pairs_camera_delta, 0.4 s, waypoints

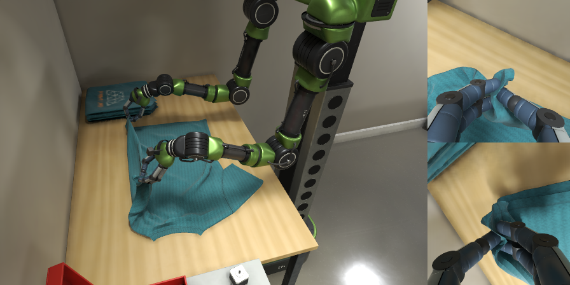R -390 -114 1409, -50 77 39, 86 43 27, 0, tips 0 -5 144, 12 5 147, -12 4 145. L -241 119 1033, -67 70 23, -52 -67 52, 0, tips 0 5 144, 12 -6 146, -12 -7 145. Base. Camera 1716, 1 -77 -64

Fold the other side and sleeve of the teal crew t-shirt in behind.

R: position x=-13 y=-9 z=-12 rotation rx=+0.8 ry=+1.5 rz=-1.7 thumb thumb_x=+0 thumb_y=+30 thumb_z=-20 index index_x=+0 index_y=-27 index_z=-17 middle middle_x=+0 middle_y=-24 middle_z=-14 | L: position x=-46 y=-18 z=-33 rotation rx=+1.7 ry=+2.9 rz=-3.4 thumb thumb_x=+0 thumb_y=-29 thumb_z=-21 index index_x=+0 index_y=+27 index_z=-15 middle middle_x=+0 middle_y=+21 middle_z=-11 | base forward=+0 left=+0 turn_left=+0.0
